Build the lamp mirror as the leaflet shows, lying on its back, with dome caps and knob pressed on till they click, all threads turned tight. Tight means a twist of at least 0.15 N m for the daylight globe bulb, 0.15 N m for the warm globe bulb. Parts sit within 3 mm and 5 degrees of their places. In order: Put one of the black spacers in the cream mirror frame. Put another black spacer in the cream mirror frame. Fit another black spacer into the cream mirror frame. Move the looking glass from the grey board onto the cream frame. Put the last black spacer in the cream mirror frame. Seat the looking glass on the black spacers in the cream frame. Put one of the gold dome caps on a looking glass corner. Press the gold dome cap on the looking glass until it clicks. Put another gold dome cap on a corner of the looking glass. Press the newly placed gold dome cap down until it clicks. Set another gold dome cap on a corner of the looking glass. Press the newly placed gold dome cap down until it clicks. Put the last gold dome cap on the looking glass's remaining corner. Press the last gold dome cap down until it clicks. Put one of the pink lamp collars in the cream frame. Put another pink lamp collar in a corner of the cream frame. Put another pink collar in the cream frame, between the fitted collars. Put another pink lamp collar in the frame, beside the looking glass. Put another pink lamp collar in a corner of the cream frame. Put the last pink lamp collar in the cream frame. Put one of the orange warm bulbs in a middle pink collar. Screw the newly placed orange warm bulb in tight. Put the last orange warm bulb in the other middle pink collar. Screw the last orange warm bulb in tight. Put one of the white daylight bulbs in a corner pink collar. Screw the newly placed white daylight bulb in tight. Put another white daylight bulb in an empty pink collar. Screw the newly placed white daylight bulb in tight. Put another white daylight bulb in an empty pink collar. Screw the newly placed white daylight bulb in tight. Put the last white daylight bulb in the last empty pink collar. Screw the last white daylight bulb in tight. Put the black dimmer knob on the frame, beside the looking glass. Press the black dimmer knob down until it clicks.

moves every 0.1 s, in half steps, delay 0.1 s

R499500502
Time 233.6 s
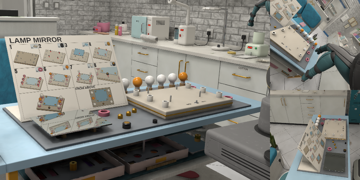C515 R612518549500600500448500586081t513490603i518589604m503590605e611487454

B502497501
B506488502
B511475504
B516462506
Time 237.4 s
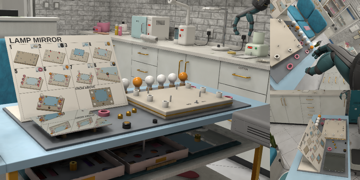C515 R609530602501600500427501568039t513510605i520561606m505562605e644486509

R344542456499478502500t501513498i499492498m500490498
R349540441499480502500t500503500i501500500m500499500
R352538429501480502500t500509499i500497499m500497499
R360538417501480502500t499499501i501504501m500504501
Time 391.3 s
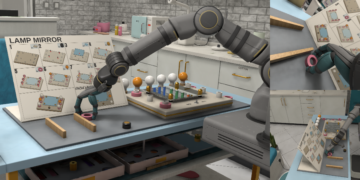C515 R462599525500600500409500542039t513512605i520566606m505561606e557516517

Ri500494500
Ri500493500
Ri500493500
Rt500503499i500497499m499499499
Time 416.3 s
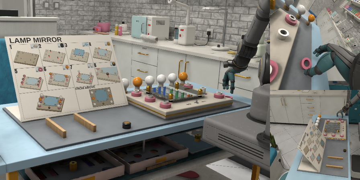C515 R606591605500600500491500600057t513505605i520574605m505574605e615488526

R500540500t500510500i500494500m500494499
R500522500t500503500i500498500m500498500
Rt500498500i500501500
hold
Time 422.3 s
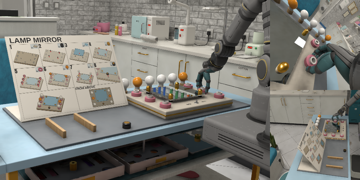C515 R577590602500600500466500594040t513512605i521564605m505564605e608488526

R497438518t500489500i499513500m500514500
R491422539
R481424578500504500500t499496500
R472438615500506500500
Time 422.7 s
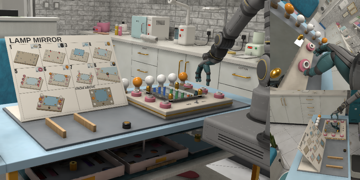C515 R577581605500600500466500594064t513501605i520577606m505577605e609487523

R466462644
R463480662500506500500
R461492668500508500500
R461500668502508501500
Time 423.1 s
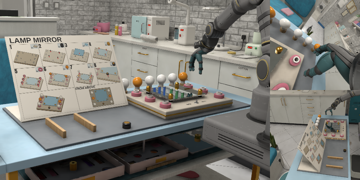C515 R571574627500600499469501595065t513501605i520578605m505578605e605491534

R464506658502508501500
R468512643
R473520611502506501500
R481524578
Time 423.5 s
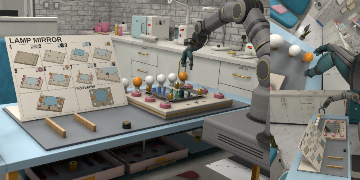C515 R566575652500600499472501596065t512501605i520578605m505578605e599507553

R489520545
hold
hold
hold
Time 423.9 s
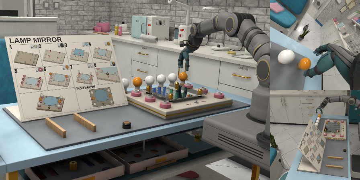C515 R564577660500600499474501597065t512501605i520578605m505578605e597520561

hold
R500522500t500502500i500498500m500497500
R500544500t500504500i500496500m500495500
R500560500t500504500i500496500m500495500
R500558500t500504500i500496500m500495500
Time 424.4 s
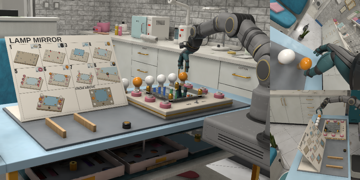C515 R564580660500600500474500597062t513502605i520576605m505576605e596520561

R500540500t500504500i500496500m500495500
R500522500t500504500i500496500m500495500
Rt500504500i500496500m500495500
Rt500504500i500496500m500495500
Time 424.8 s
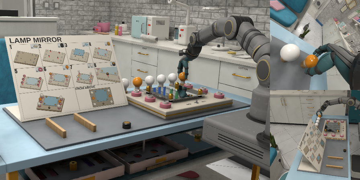C515 R564588660500600500474500597051t513507605i520571605m505570605e596523562

Rt500504500i500495500m500495500
Rt500504500i500495500m500495500
Rt500504500i500495500m500495500
Rt500499500i500495500m500500499
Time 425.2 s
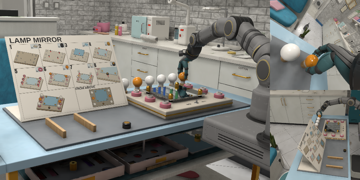C515 R564588660500600500474500597042t513511605i520566605m505565605e596523562

Ri500495500
Rt500506499i500498499m500497499
Rt501514498i500496499m500493499
Rt501519497i499494499m500491499
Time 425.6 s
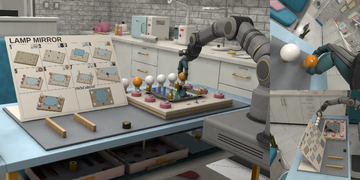C515 R564588660500600500474500597041t513510605i520563606m505564605e596523562

R502488501t501512499i500495500m500494499
R502470501i499494499m500493498
R501450496502494499500
R503438488502486499500t501512498
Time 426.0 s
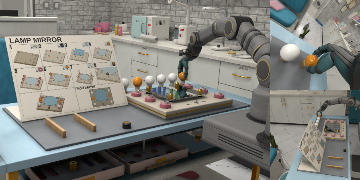C515 R564587660500600500474500597038t513513604i520563606m505563605e596522562

R507440475500466500500
R513448456498440499500
R516460438498416499500e595462490
R518468424500398500500t500514498i500494499m500493498e604474493
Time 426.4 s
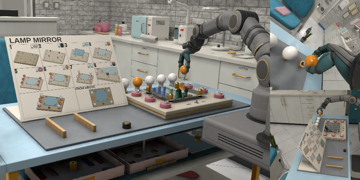C515 R565578657500600500460500592038t513512604i520563605m505562605e601517560

R518474418499388502500t501516498i500493499m500492498
R519476414499382502500t501517497i499492499m500491498
R520480412499380502500t501518497i499491499m500490498
R520482412499380502500
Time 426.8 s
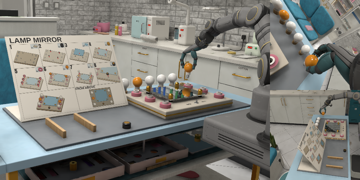C515 R567574644501600500417501556037t513513604i520563605m505562605e616513559

R520484412499382502500
R520484412498382501500
R522484413498382501500
R522484413498380501500
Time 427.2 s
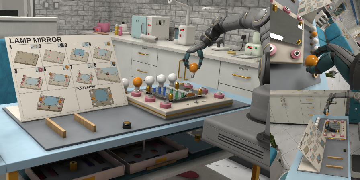C515 R570571631500600502400500494037t513513605i520562606m506562606e621517561

R522486413496380501500
R520486412496380499500
R519488414496380499500
R519494416499380498500
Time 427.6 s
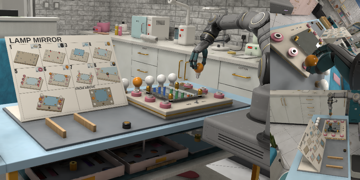C515 R574568617499600501424500435037t513513605i520562606m506562606e619520563

R518504426499382498500
R514516439499388498500
R511524457498404499500
R505528474498426499500
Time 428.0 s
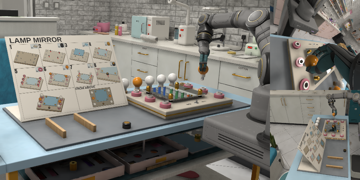C515 R576568605499600501478501402037t513513605i520562606m506562606e615518562

R504524487498450499500
R502516494
hold
hold
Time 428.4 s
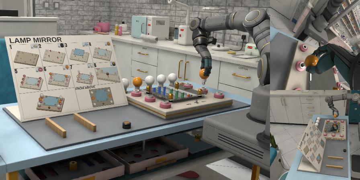C515 R577572601499600499512500401037t513513605i520562606m506562606e613518562

hold
hold
R500502500
R500506500501500498500
R500512500
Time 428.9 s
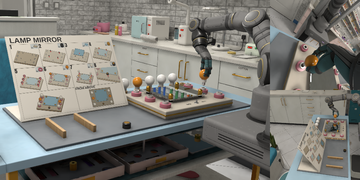C515 R577573601500600499513499401037t513513605i520562606m506562606e613518562

R500514500
R500516500
R500514500
R500514500
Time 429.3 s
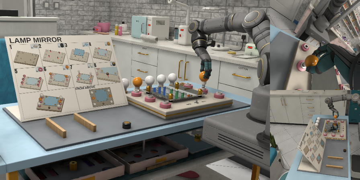C515 R577575601500600500513500401037t513513605i520562606m506562606e613519563

R500512500502500501500
Rt502518497m499490496
hold
hold
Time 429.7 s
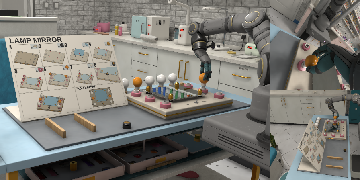C515 R577577601500600500513500401037t513512605i520562606m505561605e613519563

R500502500500524500500
R500502500500552500500
R500502500500588500500
R500502500500612500500e565474478
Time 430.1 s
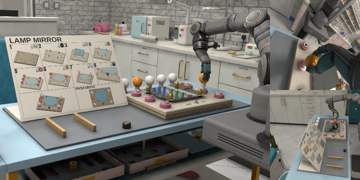C515 R577577601500600501499501400037t513512605i520562606m505561605e614518562

R498502499499628502500
R498502501498634501500
R498500501498636501500
R498500501498636501500
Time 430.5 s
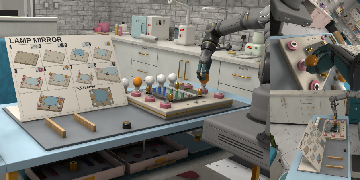C515 R577577601501600501437501422037t513512605i520562606m505561605e625513557

R499500502499636502500
R499502502499636502500
R499502502499636502500
R499502502499638502500
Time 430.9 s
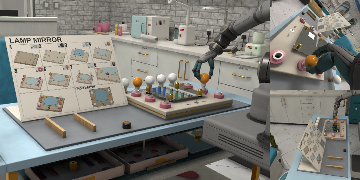C515 R576577602500600500401500485036t513512605i520561606m505560604e631501545

R500502500500638500500
R500502500500630500500
R502502501500596500500
hold
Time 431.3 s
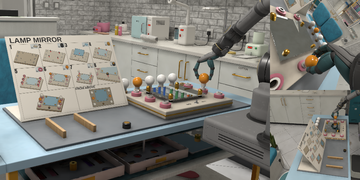C515 R576577602500600500416501554036t512512605i520561606m504561604e624490529

hold
Rt505519497i498492498
hold
hold
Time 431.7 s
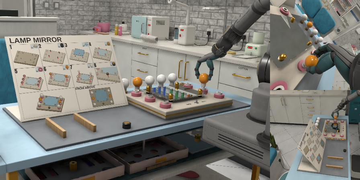C515 R577577602500600500426500567036t513512605i520562606m504561604e620488525

R501502498500498500500t501509499i500496499m501496499
R501502498499488498500t499500500i501500500m500499500
R498502499494454492500t499499500i501500500m500501500
R496502499490416485500t499498500i500501500m500501500
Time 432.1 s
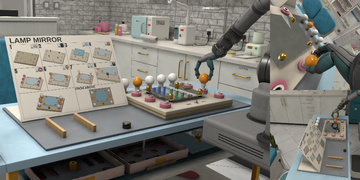C515 R577577602501600500424501565039t513512605i520563606m504562605e620488525

R494502498490386478500t500498500i500501500m500501500
R496504499491372472500t500497500i500502500m500502500
R499502498496368470500t500496500i500507500m500506500
R499502496501368469500t500497500i500506500m501506500
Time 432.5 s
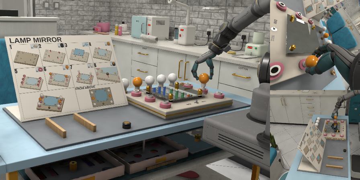C515 R576577601513599499401513510043t512509605i520565606m504564605e624493536

R500502494507368471500t500500499i500504500
R500502494512368472500t500502500
R502500494518368476500
R502500492521368479500t500501500
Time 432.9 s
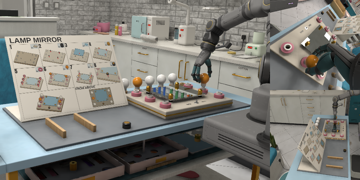C515 R577578601523596517423529444049t513508604i520570606m505570605e622500546

R504500493523368484500
R506500493522366490500e503492490
R509500497518366495500
R511500499509372498500
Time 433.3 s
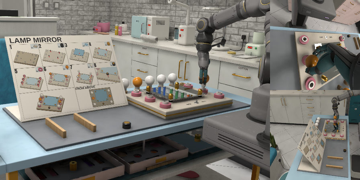C515 R577578601509590542481543412048t513509604i520570606m505570605e620500547

R506500500504408499500
R502500501500448500500
hold
hold
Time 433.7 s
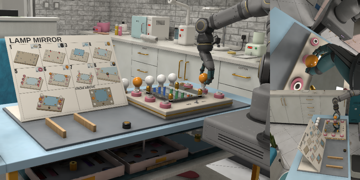C515 R577578601487589544525546415048t513509604i520570606m505570605e622500546

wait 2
Rt500505500i500496500m500495501
R500500500500502500500
R500500500500506500500t500505500i500495500m500495500
R500500500500508500500t500501500i500495500m500495500
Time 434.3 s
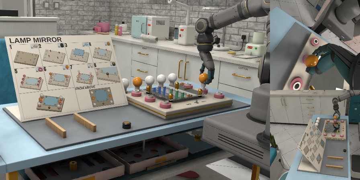C515 R577578601487589544526545415043t513512604i520567606m505567606e622500546

R500500500500512500500t500499500i500494500m500494500
R500498500500522500500i500494500m500495500
R496500501500560500500i500494500m500494500
R491500502500604500500t501505500i499498499m500498499
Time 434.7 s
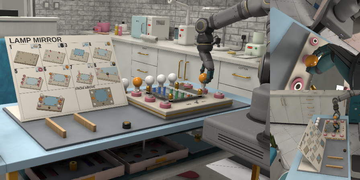C515 R577578601490589544520545413038t512511604i520562606m505561606e622500546

R488500505500638500500t501512499i499495499m500495498
R488500507500656500500t501519497i499492498m500492497
R489500507500660500500i499491498m500491497
R491498510500662500500t501519496i499489497m499489496
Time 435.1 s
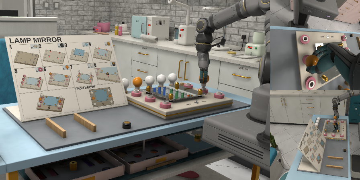C515 R577578601518589542465546418035t512513605i520561606m505561605e619499545

R493500510500662500500m499489497
R494498513500662500500t503518497
R498498514500662500500i498490498
R500498513502662501500e484482477
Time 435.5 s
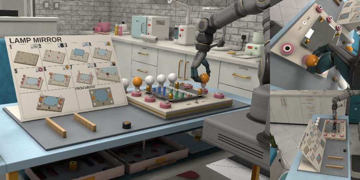C515 R576578601544589512415546475034t511514604i521560605m505561605e615497543

R505498512502662501500
R507500511502662501500
R510500509502660501500
R510500507500660500500
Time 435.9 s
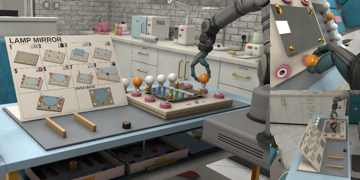C515 R576578602538589474427546551034t512514605i520560606m505561606e612494539

R513500504500662500500
R514500502500662500500
R513500498500662500500
R512500495500662500500
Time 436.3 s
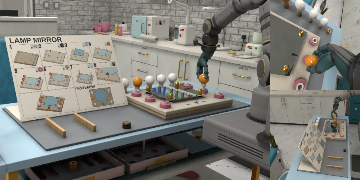C515 R577578603503589454493546589034t512514605i520560606m505561606e608492535

R511500493501662498500
R509500490501662498500
R508500488499662498500
R504500487498662499500
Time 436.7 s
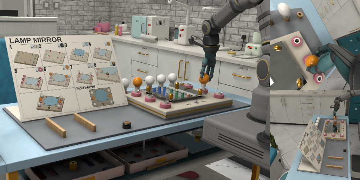C515 R578578603466589469564546562034t512514605i520560606m505561606e604491533

R502500486498660499500
R498500485498660499500e487506509
R496500486498660499500
R493500488498654499500
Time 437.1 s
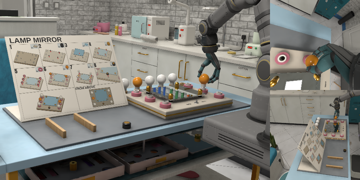C515 R578578602454589506588546490034t512514605i520560606m505561606e601491533

R492500491498612499500
R495498494498564499500
Rt501518496
hold
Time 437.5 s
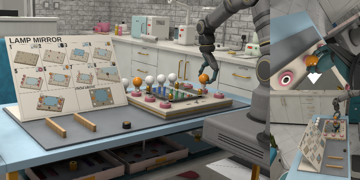C515 R578578601469589534562546436034t513514605i520560606m505561606e600492534

hold
hold
R498498499500498500500t500509499i499495499m500494499
R500498500500488500500t500500501i499500500m500499500
R501498502500450500500t500499500i500501500m500501500
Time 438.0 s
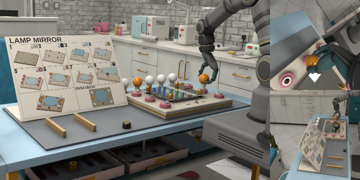C515 R578578601470589534560546434035t513513605i520561606m505561606e600492534

R502500507500406500500t500499500i500501500m500502500
R503500509500370500500t500498500i500502500m500502500
R505500512500354500500t500497500i500502500m500503500
R502500513500350500500t500495499i500508499m500508499
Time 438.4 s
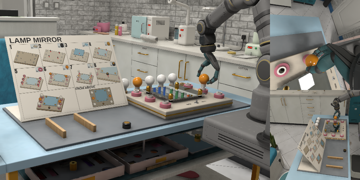C515 R578578601457589516584546470040t513511605i520564606m505564606e601492533

R499500512500348500500t500497499m500506499
R497498512500348500500t500499500i500504500
R497498512500348500500
R493500508500348500500i500499500
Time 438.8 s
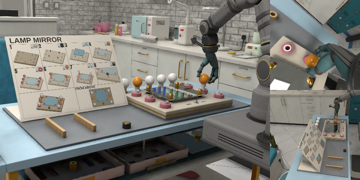C515 R577578602459589479578546542050t513508604i520571605m505570605e603491533

R491500508502348501500m501500500e524502509
R490500505502348501500
R491498503502348501500
R489498501500348500500
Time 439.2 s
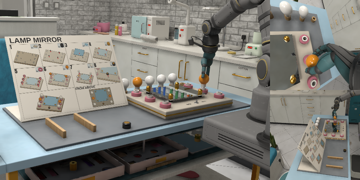C515 R577578602488589456522546586049t513508605i520570605m506570605e606491534

R490500499500350500500
R490500497500350500500
R492500493500348500500
R494500492500348500500
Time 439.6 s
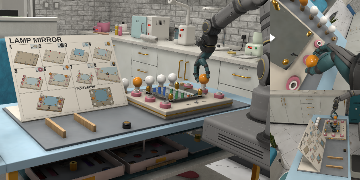C515 R576578602525589462452546575049t513509605i520570605m506570605e610492537

R495500490500348500500e531518528
R497500491499348502500
R498498491499348502500
R501498490499348502500
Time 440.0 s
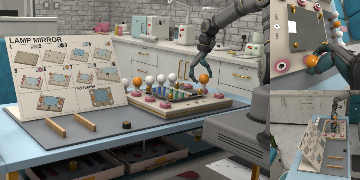C515 R576578602545589492412546514049t513509605i520570605m506570605e614495541

R503500490500348500500
R505500491500348500500
R507500492500350500500
R510500495500350500500
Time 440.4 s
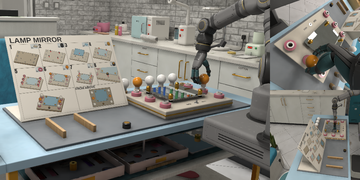C515 R576578601536589528430545444049t513509605i520570605m506570605e617498544

R512500495500350500500
R511500497500348500500
R511498499500356500500
R508500500501394498500
